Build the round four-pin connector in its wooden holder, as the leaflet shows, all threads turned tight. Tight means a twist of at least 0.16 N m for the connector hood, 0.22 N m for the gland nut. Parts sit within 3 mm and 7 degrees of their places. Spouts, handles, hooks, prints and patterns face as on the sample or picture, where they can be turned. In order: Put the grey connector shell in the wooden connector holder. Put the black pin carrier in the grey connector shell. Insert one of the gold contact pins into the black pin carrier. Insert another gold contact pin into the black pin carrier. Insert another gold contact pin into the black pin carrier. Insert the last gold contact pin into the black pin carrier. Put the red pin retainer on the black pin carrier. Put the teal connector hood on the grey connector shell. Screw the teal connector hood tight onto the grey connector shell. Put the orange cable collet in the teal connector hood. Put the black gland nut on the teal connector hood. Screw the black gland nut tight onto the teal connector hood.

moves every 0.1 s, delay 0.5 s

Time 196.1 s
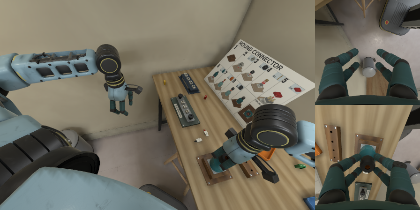C550 R559610282500600500419500442026t518479631i519521631m481522631r481479631e619563235 L464603332500600500483500401040t518528631i519472631m481472631r481528631e395545301

R500500498500425500500
R500500499500446500500
R500500499500469500500
hold
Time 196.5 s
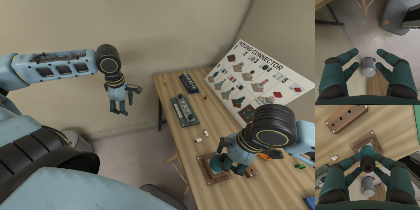C550 R559610282500600499493499400026t518479631i519521631m481522631r481479631e619562235 L464603332500600500483500401040t518528631i519472631m481472631r481528631e395545301

hold
hold
hold
Rt500505500i500495500m500495500r500504500
